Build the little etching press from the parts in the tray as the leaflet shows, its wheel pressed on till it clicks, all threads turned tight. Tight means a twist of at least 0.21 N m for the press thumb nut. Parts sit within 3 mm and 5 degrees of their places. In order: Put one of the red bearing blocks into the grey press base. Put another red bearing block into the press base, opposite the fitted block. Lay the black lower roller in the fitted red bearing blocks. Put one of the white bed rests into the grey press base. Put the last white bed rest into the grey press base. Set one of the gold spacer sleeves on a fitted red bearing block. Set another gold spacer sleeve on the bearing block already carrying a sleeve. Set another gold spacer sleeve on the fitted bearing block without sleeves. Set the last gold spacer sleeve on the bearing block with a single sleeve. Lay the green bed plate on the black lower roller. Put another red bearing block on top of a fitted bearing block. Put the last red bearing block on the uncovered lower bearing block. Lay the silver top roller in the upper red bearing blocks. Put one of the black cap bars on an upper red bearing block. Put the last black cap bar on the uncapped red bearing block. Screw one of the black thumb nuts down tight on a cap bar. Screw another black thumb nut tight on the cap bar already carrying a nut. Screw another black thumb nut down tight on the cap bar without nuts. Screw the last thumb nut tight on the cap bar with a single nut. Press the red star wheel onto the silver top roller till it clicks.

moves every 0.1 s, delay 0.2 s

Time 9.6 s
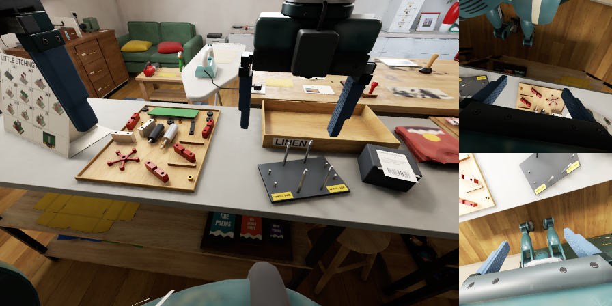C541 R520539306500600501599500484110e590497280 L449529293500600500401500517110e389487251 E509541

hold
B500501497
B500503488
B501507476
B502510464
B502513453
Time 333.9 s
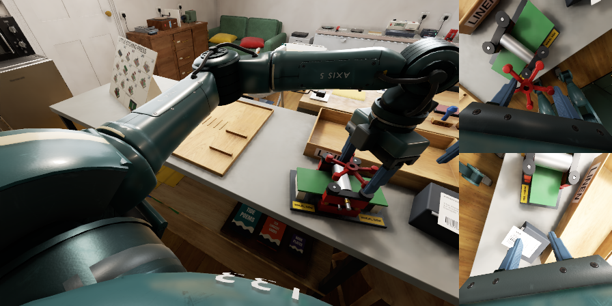C542 R616574317498599514485486598053e608518233 L566577314500600500515500401071e496535340 E541542

B508474533
B507477530
B506479527
B505482524
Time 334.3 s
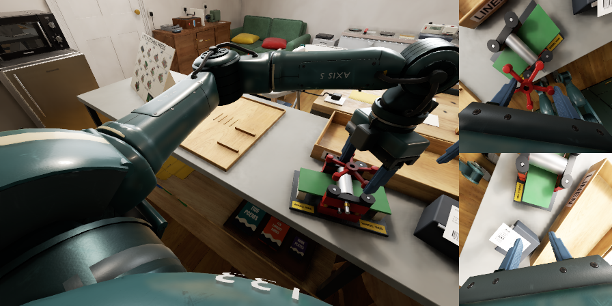C542 R616574317498599514485485598053e608518234 L566577314500600500515500401071e496535340 E541542

B504484520
B503487516
B502491512
B502494508
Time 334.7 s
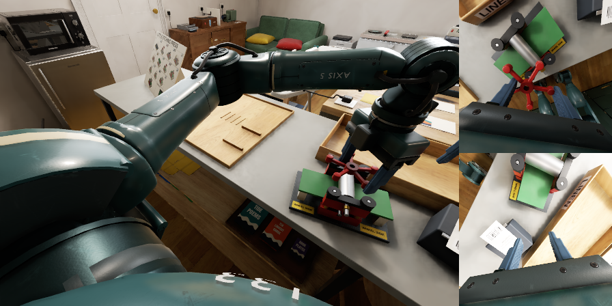C542 R616574317498599514485486598053e608518234 L566577314500600500515500401071e496535340 E541542

hold
B500498502
B499497504
B498494508
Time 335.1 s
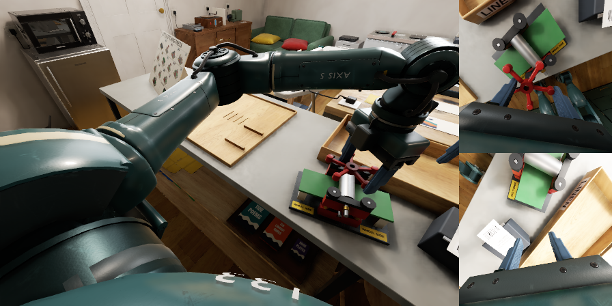C542 R616574317498599514485485598053e609518234 L566577314500600500515500401071e495535339 E541542

B497490513
B496486517
B495483521
B494481525
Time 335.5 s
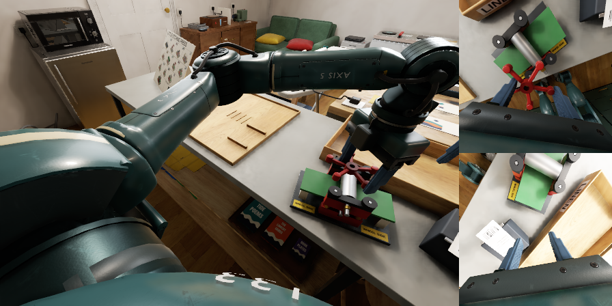C542 R616574317498599514485486598053e609518234 L566577314500600500515500401071e496535340 E541542

B494478529
B494476533
B493473536
B492470538
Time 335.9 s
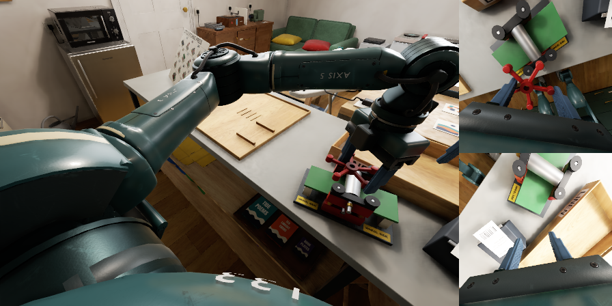C542 R616574317498599514485486598053e609518234 L566577314500600500515500401071e496535340 E541542

B491468541
B491467544
B491465546
B490463548
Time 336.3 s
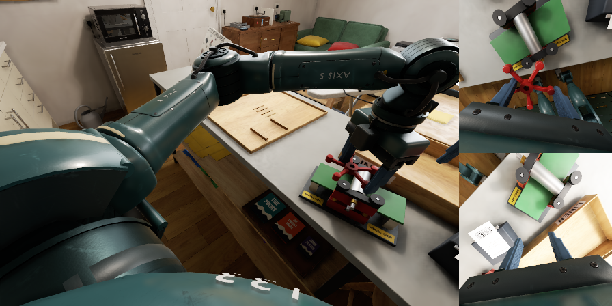C542 R616574317498599514485485598053e608518234 L566577314500600500515500401071e497535341 E541542

B490462550
B490461551
B490460552
B489460552
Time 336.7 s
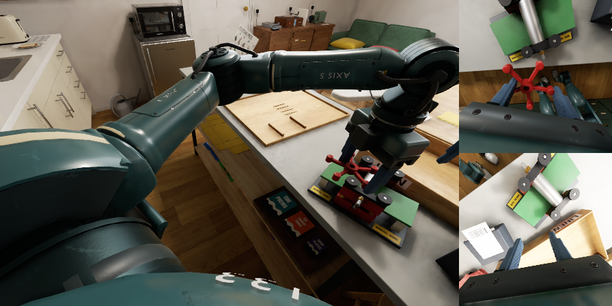C542 R616574317498599514485485598053e608518234 L566577314500600500515500401071e497535341 E541542

B489460552
B490460552
B490460552
B490461551
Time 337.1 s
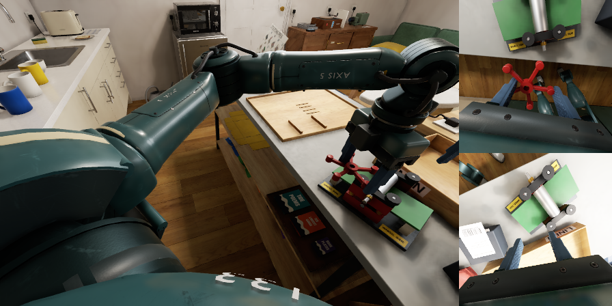C542 R616574317498599514485486598053e608518234 L566577314500600500515500401071e497535341 E541542

B490462549
B491464547
B491465546
B491467544
